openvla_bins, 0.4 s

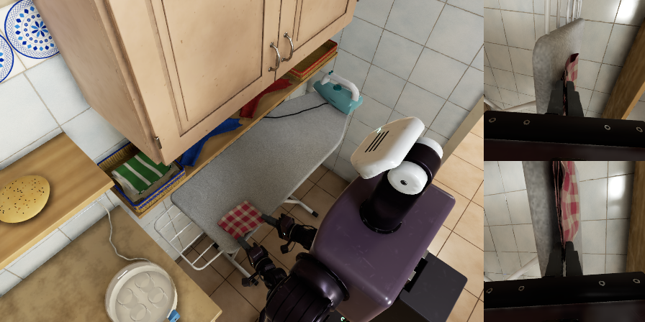R 92 230 1364, -80 -30 52, -19 -70 -69, 4. L -4 309 1308, -58 -49 65, -19 -70 -69, 3. Base. Camera 2140, -2 -58 -81

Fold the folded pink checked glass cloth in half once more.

128 128 128 128 128 128 0 127 127 127 129 128 128 31 128 128 128
